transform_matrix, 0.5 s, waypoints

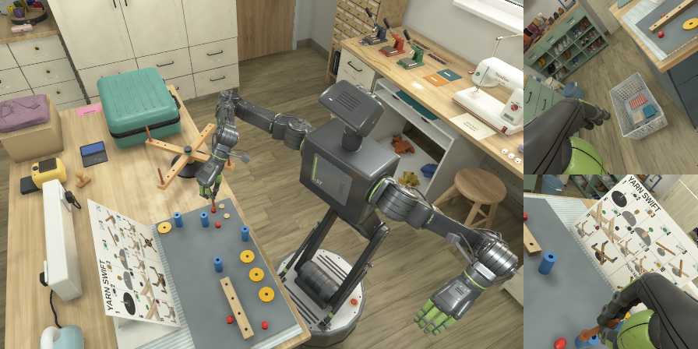R 410 -266 195, 3 1 -100, 99 15 3, 0, tips 15 39 124, 24 51 125, 7 55 125, -10 42 56, -22 42 51. L 200 474 206, 0 0 -100, -98 17 0, 96, tips 15 12 123, 21 -106 124, 4 -106 125, -13 -107 122, -28 -104 102. Base. Camera 814 460 1150, -46 -52 -72, -75 66 0
right matrix: -0.147 0.989 0.030 0.410 0.989 0.147 0.005 -0.266 0.001 0.031 -1.000 0.195; gripper: 0.000; thumb: 0.015 0.039 0.124; index: 0.024 0.051 0.125; middle: 0.007 0.055 0.125; ring: -0.010 0.042 0.056; little: -0.022 0.042 0.051
left matrix: -0.174 -0.985 -0.002 0.200 -0.985 0.174 0.005 0.474 -0.004 0.003 -1.000 0.206; gripper: 0.096; thumb: 0.015 0.012 0.123; index: 0.021 -0.106 0.124; middle: 0.004 -0.106 0.125; ring: -0.013 -0.107 0.122; little: -0.028 -0.104 0.102
base: 0.000 0.000 0.000

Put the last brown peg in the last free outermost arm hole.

right matrix: 0.187 0.982 0.038 0.308 0.982 -0.187 -0.012 -0.438 -0.004 0.039 -0.999 0.193; thumb: 0.015 0.047 0.121; index: 0.023 0.047 0.123; middle: 0.006 0.050 0.122; ring: -0.011 0.042 0.056; little: -0.021 0.041 0.052
left matrix: -0.174 -0.985 -0.001 0.199 -0.985 0.174 0.006 0.474 -0.006 0.002 -1.000 0.206
